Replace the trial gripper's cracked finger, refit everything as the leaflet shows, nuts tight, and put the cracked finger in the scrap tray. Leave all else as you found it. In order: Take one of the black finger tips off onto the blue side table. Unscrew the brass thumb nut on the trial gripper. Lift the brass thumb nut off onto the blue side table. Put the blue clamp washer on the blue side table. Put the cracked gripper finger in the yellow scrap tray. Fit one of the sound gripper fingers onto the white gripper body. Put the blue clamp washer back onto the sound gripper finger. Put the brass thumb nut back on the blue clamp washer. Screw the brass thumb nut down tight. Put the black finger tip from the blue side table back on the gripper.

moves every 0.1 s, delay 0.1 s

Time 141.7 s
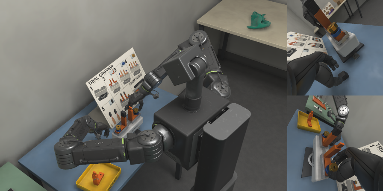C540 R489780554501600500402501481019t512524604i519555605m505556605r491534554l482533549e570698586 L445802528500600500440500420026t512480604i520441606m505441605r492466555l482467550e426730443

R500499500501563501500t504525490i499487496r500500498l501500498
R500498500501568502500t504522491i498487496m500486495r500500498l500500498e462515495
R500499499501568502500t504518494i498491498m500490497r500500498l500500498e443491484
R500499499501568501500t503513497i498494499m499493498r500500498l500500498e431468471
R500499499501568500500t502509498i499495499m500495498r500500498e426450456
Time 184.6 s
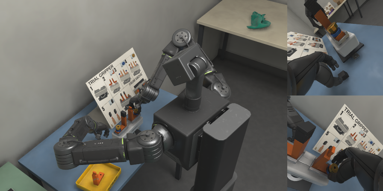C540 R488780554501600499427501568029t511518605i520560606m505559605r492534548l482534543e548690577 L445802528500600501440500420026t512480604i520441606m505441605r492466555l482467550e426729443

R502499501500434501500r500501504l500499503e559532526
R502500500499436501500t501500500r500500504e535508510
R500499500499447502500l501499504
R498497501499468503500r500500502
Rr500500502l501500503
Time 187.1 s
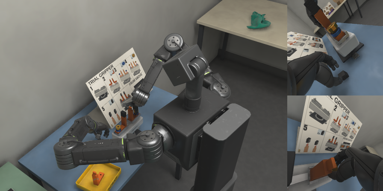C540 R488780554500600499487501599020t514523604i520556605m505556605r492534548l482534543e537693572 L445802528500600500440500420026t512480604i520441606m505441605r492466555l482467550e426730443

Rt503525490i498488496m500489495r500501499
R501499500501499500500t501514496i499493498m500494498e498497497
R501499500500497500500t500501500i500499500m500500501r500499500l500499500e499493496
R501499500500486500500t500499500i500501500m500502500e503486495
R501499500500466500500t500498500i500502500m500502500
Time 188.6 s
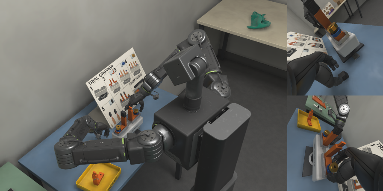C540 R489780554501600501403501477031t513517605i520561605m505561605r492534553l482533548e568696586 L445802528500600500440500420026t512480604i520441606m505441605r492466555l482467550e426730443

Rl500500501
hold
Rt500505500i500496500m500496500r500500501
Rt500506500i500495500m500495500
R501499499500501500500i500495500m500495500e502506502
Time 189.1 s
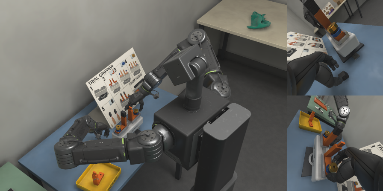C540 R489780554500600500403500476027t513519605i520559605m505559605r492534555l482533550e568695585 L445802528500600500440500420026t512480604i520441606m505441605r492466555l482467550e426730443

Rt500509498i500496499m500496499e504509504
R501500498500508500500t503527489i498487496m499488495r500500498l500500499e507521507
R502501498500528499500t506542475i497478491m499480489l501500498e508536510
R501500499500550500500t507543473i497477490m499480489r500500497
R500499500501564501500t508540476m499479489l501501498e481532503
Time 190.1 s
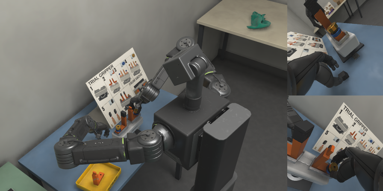C540 R489781554500600498444502583018t509525604i521555605m506556605r492534550l482533545e554705585 L445802528500600500440500420026t512480604i520441606m505441605r492466555l482467550e426729443

R501498500502541500500t509509498i498496499m499496499r500500498l500501498e458467462
R501498500502520500500t507507499i498497499m500497499r499501498l500501499
Rt506506499
R501499501t508510498i499496499m500495498r499501500l500501500
Rt508517495i499492498m500492497r500501500
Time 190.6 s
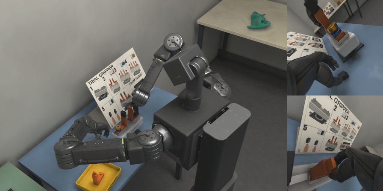C540 R489780554500600500487500599021t511523604i520556605m505556605r491534548l482534543e537692572 L445802528500600500440500420026t512480604i520441606m505441605r492466555l482467550e426729443

Rt505513496i499494498m500494498
R500499500500498500500t501503500i500499500m500499500l500499500e499496497
R500499500500490500500t500499500i500501500m500502500r500499500e501488494
R500499500500470500500t500498500i500502500m500503500e513483500
R501500500500450500500t501498500i500503500m500503500e530491515
R502500499500438500500t501498500i500504500m500503500e550511535
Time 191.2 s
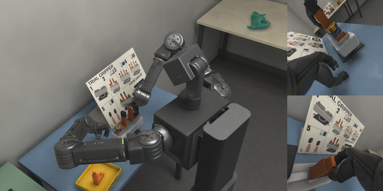C540 R488780554500600500474500596023t510521605i520557605m505557605r492534548l482534543e538689571 L445802528500600500440500420026t512480604i520441606m505441605r492466555l482467550e426730443

R503499500499434500500t500497500m500503500e565532545
R503499501499433500500t500497500r500500501l501500501e571542543
R502499502500433501500t501498500r500500502l500500503e564537531
R502500501500435501500r500501504e546519517
R502500500499440502500t502500500r500500503l500499504
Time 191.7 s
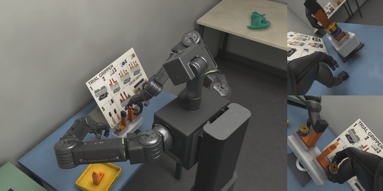C540 R489781554502600500405502531031t511517605i520560605m505561605r492534549l482534545e563699585 L445802528500600500440500420026t512480604i520441606m505441605r492466555l482467550e426730443

R500498500499460503500l501499503
R498497501499480503500r500500502l501499503
Rr500500502
hold
Rr500500502
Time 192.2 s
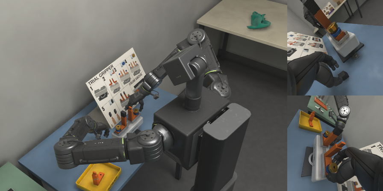C540 R488780554500600500403500476031t513517605i520560605m505561605r492534553l482532549e568695585 L445802528500600500440500420026t512480604i520441606m505441605r492466555l482467550e426729443

Rt500503500i500498500m500498500
R501499499500501500500t500506500i500496500m500496500e501504501
Rm500496500e504507503
R501500499500501500500t500504500i500496500m500496500
R501500499500505500500t501514496i499494499m500494498r500500499e505514505
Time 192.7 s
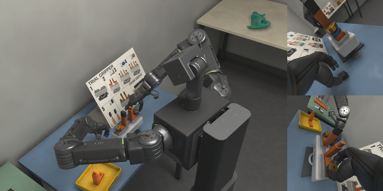C540 R488780554500600500403500476023t513521605i520558605m505557605r492534555l482532550e569696586 L445802528500600500440500420026t512480604i520441606m505441605r492466555l482467550e426730443

R502501498500524499500t503529488i498487496m499488495r500500497l500501498e509534510
R502500499500546499500t505538480i498481493m499483492l501500498
R500499500500562501500t507538479i498480492m499482491l501500498
R499499501501568502500t510539477i497478491m500478489r500500498l501500498e464519496
R499499500501569502500t512537480m500479490r500500498l500500498e444495485
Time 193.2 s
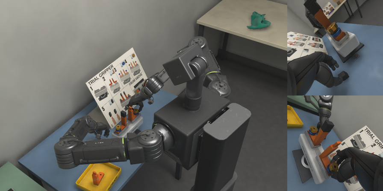C540 R489781554502600499405502530016t507527603i522555605m503555604r492534552l483533548e570708589 L445802528500600500440500420026t512480604i520441606m505441605r492466555l482467550e426729443

R499498499501568501500t513530485i494483494m502487494r500500498l500500498e432470473
R499498498502568500500t515522491i492488496m500491497r500500498l500500498e425453458
R500498498502564499500t518514495i493492497m497494498r500500498e430448448
R499497497503545500500t511507499i497496499m499498500r500500498l500501498e451463458
R497496497502524500500t510502501i499497499m500502501r500501498
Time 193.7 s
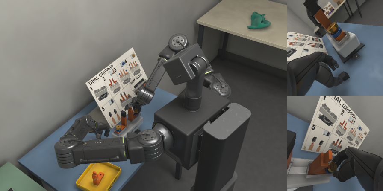C540 R490781555500600498475502597007t503532601i520554605m505550603r492534549l482533545e543697577 L445802529500600500440500420026t512480604i520441606m505441605r492466555l482467550e426729443

Rt510499502i500498500m500503502
Rt511497502i500498499m500503501l500501500
Rt509499501i500499500m501503501r499501501
Rt506500501m500501500r500500501l500500501 L500501499
Rt501502500i500499500m500499500 L500508499500502500500
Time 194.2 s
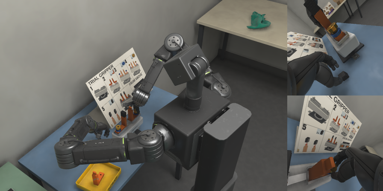C540 R489781554500600500487500599018t504525603i520556605m505555605r492535548l482534544e537693572 L445802528500600500440500420026t512480604i520441606m505441605r492466555l482467550e426729443

Rt499502500i500501500r500500499l500499500 L500516500500503500500
Rt499502499m500499500r500500499l500500499 L500520500500503500500
R500498500t500501499i500502500m500500499 L500520500
R501491500t501500499i500503500m500501499e501488494 L501513499
R501484499500499500500t503495500i500506500m500505500r500500501l501500501e502477489 L501506499
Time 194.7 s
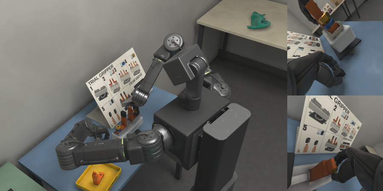C540 R488780554500600500487500599021t502523603i520558606m505556605r492535548l482534543e537692572 L445810528500600500437500422026t512480604i520441606m505441605r492466555l482467550e426733444

R501480499500494500500t507492501m500509500r500499504l501499503e506470488
R502480500500487500500t509492501i500502500m500506501r500499503e512475494
R504484504500480500500t506496501r500499505l500499505e521482504
R507489508500474500500e529488512
R510493513500469500500t501501501r500501503e538493518
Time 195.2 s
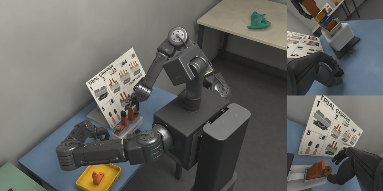C540 R489773555500600500470500596035t511515604i520563606m505563605r492533553l482533548e541682569 L445810528500600501437500422026t512480604i520441606m505441605r492466555l482467550e426734445

R513495516500466500500t501501500r500500502e547503526
R514496517500464500500l500500501e557518535
R515497518500464500500e565530538
R515498518500464501500e568538533
R515498518500465501500e568541526
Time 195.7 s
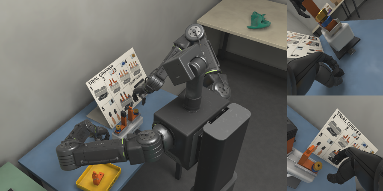C540 R494771562501600500426501567034t512516604i520562606m505563606r492533555l482532550e563685580 L445810528500600501437500422026t512480604i520441606m505441605r492466555l482467550e427734445

R514497518500465500500e564538518
R514497518500464500500e557535510
R514497519500464500500e548530504
R514497518500464500500e537520500
R513497517500467501500e528517499
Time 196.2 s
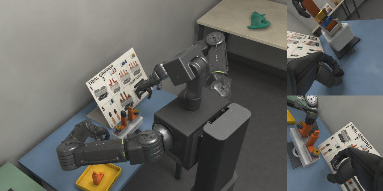C540 R500770570501600500402501519034t512516604i520562606m505563606r492533555l482532550e590701587 L445810528500600500437500422026t512480604i520441606m505441605r492466555l482467550e426735445

R510497514500471501500e518513499
R507498509500481501500 L501500499
hold
hold
hold
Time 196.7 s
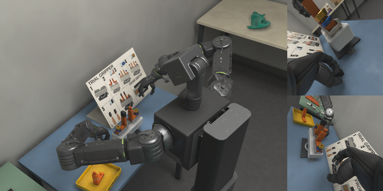C540 R504769575500600500401500486034t512516604i520562606m505563606r492533555l482532550e599706586 L445810528500600500437500422026t512480604i520441606m505441605r492466555l482467550e426735445

hold
hold
hold
R500500498
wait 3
Lt501494500i497506500m498506500
Lt501490500i497510500m498510500
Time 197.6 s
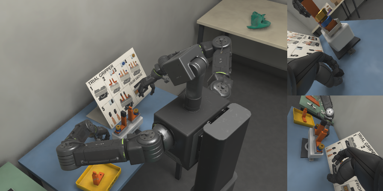C540 R504769574500600500401500486034t512516604i520562606m505563606r492533555l482532550e598706586 L445810528500600500437500422026t512480604i520441606m505441605r492466555l482467550e426735445

Lt501491500
hold
Lt501495499i500504498m500504499
Lt501492499i500506498m500506499
Lt501489498i500507497m501507498
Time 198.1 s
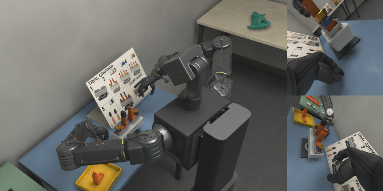C540 R504769574500600500401500486034t512516604i520562606m505563606r492533555l482532550e598706586 L445810528500600500437500422012t513474605i518449606m503449606r492466555l482467550e426735445

Lt501486497i500509497m501507498
Lt501483495i500509497m501507497
Lt501481493i499510497m500507496
hold
hold
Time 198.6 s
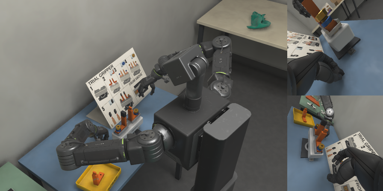C540 R504769574500600500401500486034t512516604i520562606m505563606r492533555l482532550e598706586 L445810528500600500437500422010t514473606i518450606m504451606r492466555l482467550e426735445

L501490500
L501479500
L500462500
L501450499e497476491
L501440499e497471491
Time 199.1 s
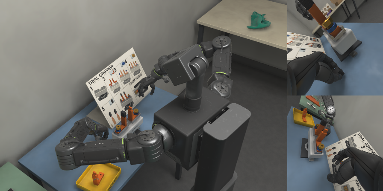C540 R504769574500600500401500486034t512516604i520562606m505563606r492533555l482532550e598706586 L445804528500600500437500422010t514473605i518450606m503451605r492466555l482467550e426732443

L501435499e498470492
L502433499499500500500e498471492
L504433501e500472495
L510438504e500475500
Re499502500 L518444508500500500500e501475507
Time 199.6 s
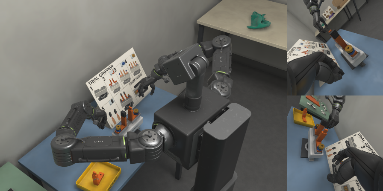C540 R504769574500600500401500486034t512516604i520562606m505563606r492533555l482532550e598706586 L445776528499600500437500422010t514472605i518450606m503451605r492466555l482467550e425719439

L530454514
L540464518500500501500
L550473523
L556481526
L556486526500500500500e508482543
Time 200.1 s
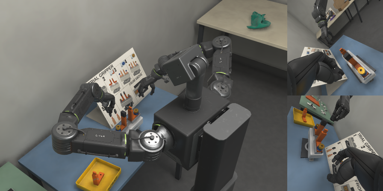C540 R504769574500600500401500486034t512516604i520562606m505563606r492533555l482532550e598707586 L459757535498600500438499422010t514472605i518450606m503451605r492466555l482467550e426708446

L550489523e510481540
L540496518e509487532
L529503512
L517510506
L509513503
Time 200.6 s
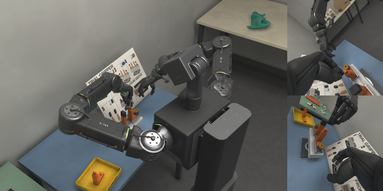C540 R504769574500600500401500486034t512516604i520562606m505563606r492533555l482532550e598707586 L479753544498600500438498422010t514472605i518450606m503451605r492466555l482467550e430702462

L504511500
L501507499
L500503499
hold
hold
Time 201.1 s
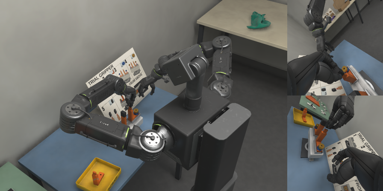C540 R504769574500600500401500486034t512516604i520562606m505563606r492533555l482532550e598707586 L481757545498600500438499422010t514472605i518450606m503451605r492466555l482467550e430703464

hold
L500503499499501498500
L500506500497502497500
L500507500
L500506500499501498500
L500506499500500499500
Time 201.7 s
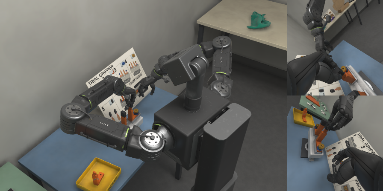C540 R504769574500600500401500486034t512516604i520562606m505563606r492533555l482532550e598707586 L481759545500600497436498423010t514472605i518450606m503451605r492466555l482467550e430705465

L500506498
L500505498
hold
L500501499
hold
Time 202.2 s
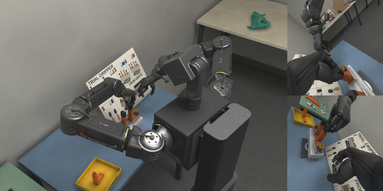C540 R504769574500600500401500486034t512516604i520562606m505563606r492533555l482532550e598707586 L481762545501600497436499423010t514473605i518450606m503451605r492466555l482467550e430707465

hold
L500503499
L501507499
L501509499
L500509499
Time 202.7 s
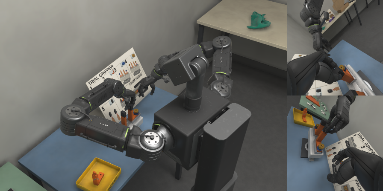C540 R504769574500600500401500486034t512516604i520562606m505563606r492533555l482532550e598707586 L481764545501600497436499423010t514473605i518450606m503451605r492466555l482467550e430708465

L500506499
hold
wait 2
Lt499499500i500501500m500501500
Lt500499500i500500501m500500501
Lt500501500i500499500m500499500
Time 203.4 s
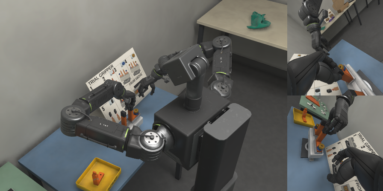C540 R504769574500600500401500486034t512516604i520562606m505563606r492533555l482532550e598707586 L481765545501600498436499423010t514473605i518450606m503451605r492466555l482467550e430709465

Lt500501499i500499499m500499499
Lt500502499i500498499m500498499
Lt500502500i499497500m500497500
Lt500507500i500492500m500492500
Lt499511500i501488500m501487500
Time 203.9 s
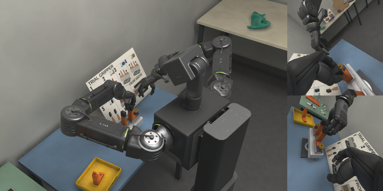C540 R504769574500600500401500486034t512516604i520562606m505563606r492533555l482532550e598707586 L481766545501600497436499423016t514476605i517447606m503448605r492466555l482467550e430709465

Li502489499
Lm502493500
hold
Li501499500
Li501500500
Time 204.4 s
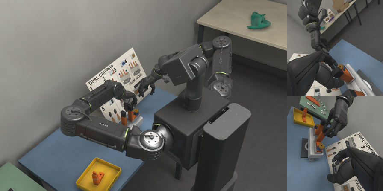C540 R504769574500600500401500486034t512516604i520562606m505563606r492533555l482532550e598707586 L481766545501600497436499423040t513487605i519434605m505435605r492466555l482467550e430709465

hold
L501495499
L501487499
L500479498e501487497
L500475498500498500500e502486498
L498476495500497500500e501486494
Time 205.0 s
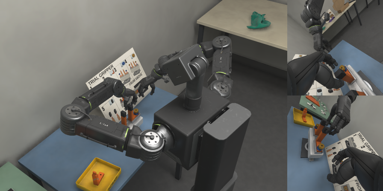C540 R504769574500600500401500486034t512516604i520562606m505563606r492533555l482532550e598706586 L481761545501600497436499423040t513487605i520434605m505435605r492466555l482467550e430707465

L495482491500495500500
L488485482500494500500
L481487471500491500500
L473486460500488500500
L468484453500486500500
